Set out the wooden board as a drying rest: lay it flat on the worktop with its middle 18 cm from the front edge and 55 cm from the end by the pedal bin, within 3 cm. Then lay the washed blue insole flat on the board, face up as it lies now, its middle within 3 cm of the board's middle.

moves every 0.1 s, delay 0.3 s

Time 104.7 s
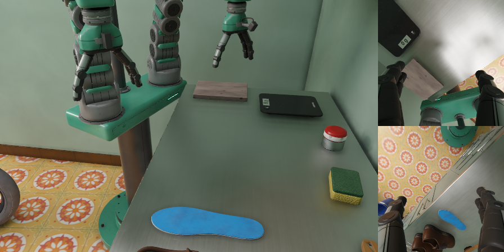C530 R449567415500600500581500558127t500425646i512574647m488574647e422485472 L534575493500600500418500442126t500575645i512426647m488426647e505493547

hold
Rt500498499i500503499m500503499
Rt500490494i500510495m500510495
Rt500481487i500520488m500520488
Rt500477482i500524484m500524484
Rt500482485i500520486m500520486
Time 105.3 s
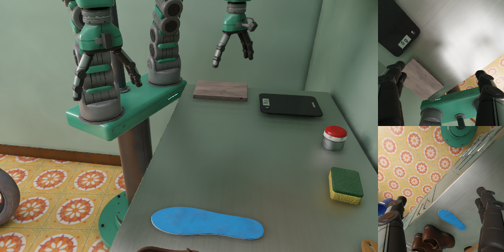C530 R449567415500600500581500558127t500424645i512575646m488575646e422485472 L534575493500600500418500442126t500575645i512426647m488426647e505493547

hold
hold
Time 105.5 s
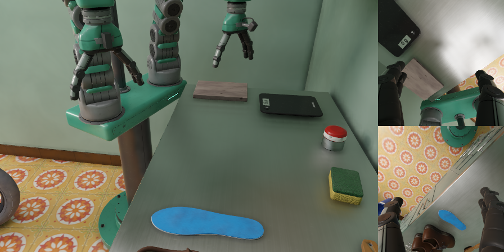C530 R449567415500600500581500558127t500412638i512587640m488587640e422485472 L534575493500600500418500442126t500575645i512426647m488426647e505493547

hold
R501500501 L500500501
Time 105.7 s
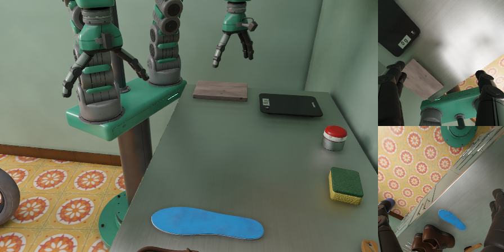C530 R449567415500600500581500558127t500402629i512597632m488597632e422485472 L534575493500600500419500442126t500575645i512426647m488426647e505493547

R503502505500499500500 L501500506
R507503511500498500500 L502500513
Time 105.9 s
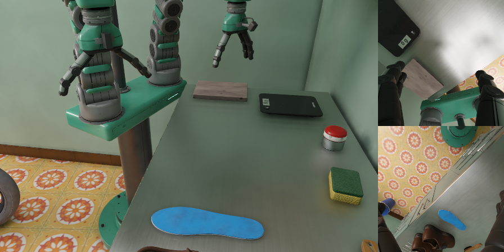C530 R449567415500600500581500558127t500399626i512602629m488602629e422485472 L534575493500600500419500442126t500575645i512426647m488426647e505493547

R515506522500496500500 L505500525
R522509533500494500500 L507500536
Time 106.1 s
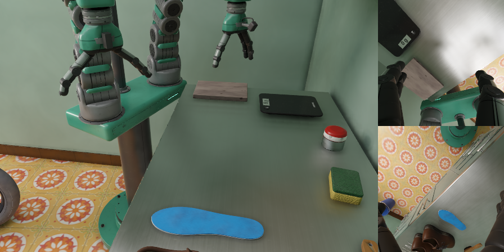C530 R449567416500600500581500558127t500399626i512602629m488602629e423485472 L534575494500600500418500442126t500575645i512426647m488426647e505493548

R526511540500493500500 L508501546
R528511543500493500500 L509499550
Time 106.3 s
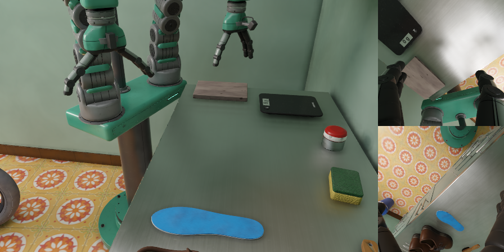C530 R452568420500600500580500561127t500399626i512602629m488602629e424485475 L535574498500600499419500442126t500575645i512426647m488426647e505492552

R528513543501493500500 L509500551
R529512543501492499500e514501528 L510499551
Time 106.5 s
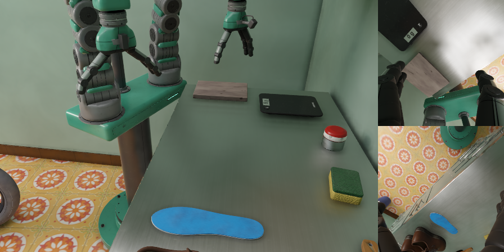C530 R458570429500600499576501565127t500399626i512602629m488602629e426484481 L537575508500600499419500442126t500575645i512426647m488426647e505490561

R528512544501492500500 L509500551
R528512544500492500500 L509499551e502497543
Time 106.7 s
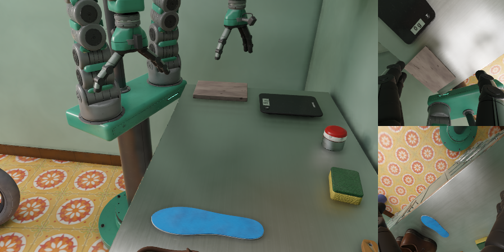C530 R464573438500600499573501569127t500399626i512602629m488602629e429485487 L539575519500600499418500442126t500575645i512426647m488426647e505488570

R530512543500492499500 L509500552e502499544
R529513543501493499500 L509501551e501500542
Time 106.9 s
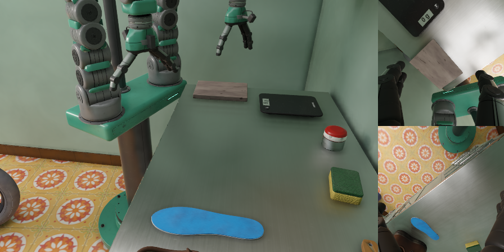C530 R470576448499600500569501573127t500399626i512602629m488602629e432485494 L541575530500600499418500442126t500575645i512426647m488426647e505487580

R528513544501493500500 L510499551e499500541
R528512544501492500500 L509499551e499501540
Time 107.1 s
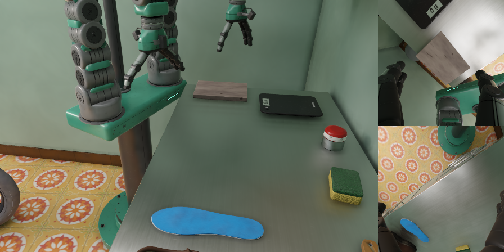C530 R476579457500600499564501577127t500399626i512602629m488602629e436486500 L542575541500600499418500442126t500575645i512426647m488426647e505487590

R529512543501492499500 L509500551
R529512543501492499500 L509500551
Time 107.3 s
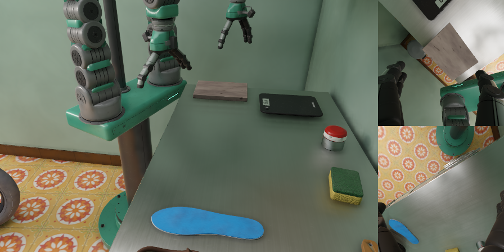C530 R482582467500600499560501580127t500399626i512602629m488602629e439487506 L544575552500600499418500442126t500575645i512426647m488426647e505487599

R529512543500492499500 L510500551
R529513543500493500500 L510500551
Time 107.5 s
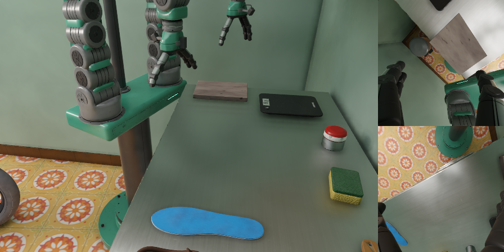C530 R488584476500600500555500584127t500399626i512602629m488602629e443488511 L546575563500600499418500442126t500575645i512426647m488426647e505487608

R529513544501493500500 L510499551e497508538
R528513544501492500500 L509499551
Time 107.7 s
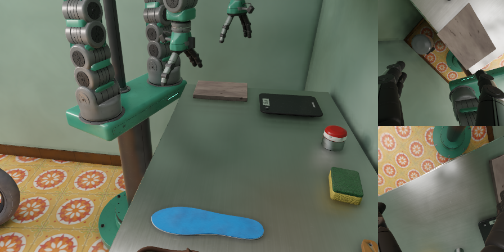C530 R495587486500600499550501587127t500399626i512602629m488602629e446489516 L548575575500600499418500442126t500575645i512426647m488426647e503488617

R528513543501492499500e520509524 L509500551
R529512543501492499500 L509500551
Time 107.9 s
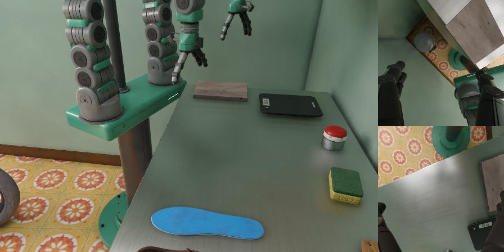C530 R501590495499600499545501589127t500399626i512602629m488602629e451491521 L550575586500600499418500442126t500575645i512426647m488426647e503490625

R529512543500492499500 L508500547
R529513543500492499500 L508500541
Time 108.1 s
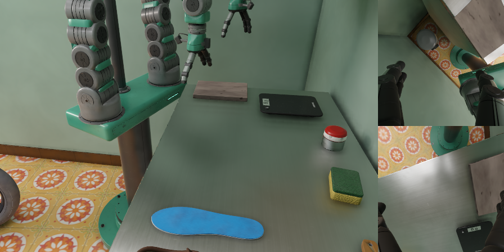C530 R507593505499600500540501592127t500399626i512602629m488602629e456493526 L552575597500600499418500442126t500575645i512426647m488426647e502492633

R529513543501493499500 L506500530
R529513543501493500500 L503500519
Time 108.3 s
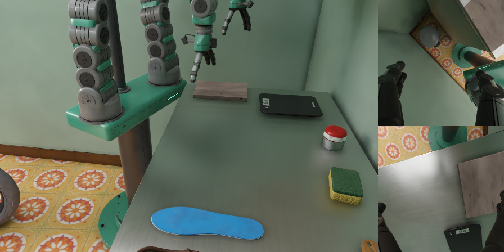C530 R513595514499600499534501594127t500399626i512602629m488602629e460496531 L554575607500600499418500442126t500575645i512426647m488426647e500494640

R529515542501493500500 L501501509
R527517539501493499500
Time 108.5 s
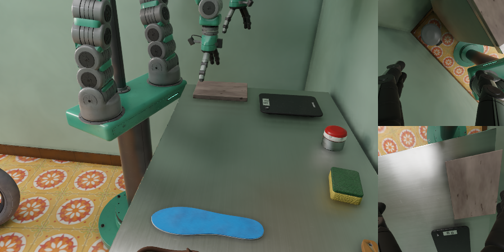C530 R519598524500600499529501596127t500399626i512602629m488602629e465498536 L555575614500600499418500442126t500575645i512426647m488426647e500495643

R520524529501494499500
R513531518
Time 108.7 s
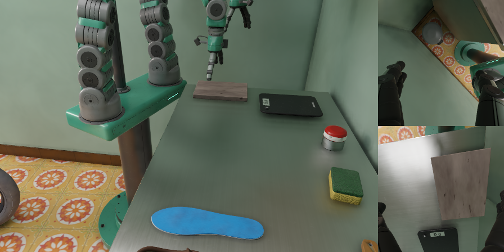C530 R526601533499600499524501597127t500399626i512602629m488602629e471501541 L555575616500600500418500442126t500575645i512426647m488426647e499496644

R507527508500499499500
R502519502
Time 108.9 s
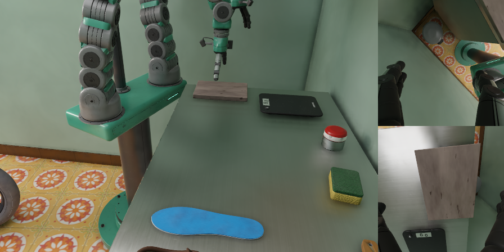C530 R530606540499600500519501598127t500399626i512602629m488602629e476505545 L555575616500600500418500442126t500575645i512426647m488426647e499496644

R500510500
hold
